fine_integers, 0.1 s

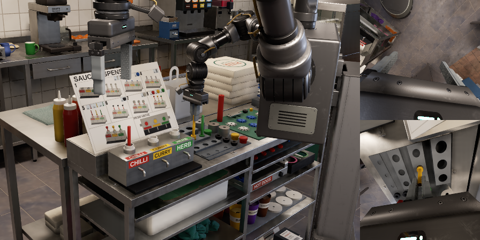R 468 -460 113, 0 0 -100, 87 -49 0, 11. L 387 501 523, 0 0 -100, 0 100 0, 110. Base. Camera 23 1252 746, 27 -90 -34, -95 -30 3
46842,-46009,11301,27065,15845,4,1050,38724,50055,52294,-4,-31410,1,11000,0,0,0

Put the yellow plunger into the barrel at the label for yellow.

47108,-44692,15685,27071,15844,-25,665,38669,50093,52295,-16,-31419,0,11000,0,0,-2
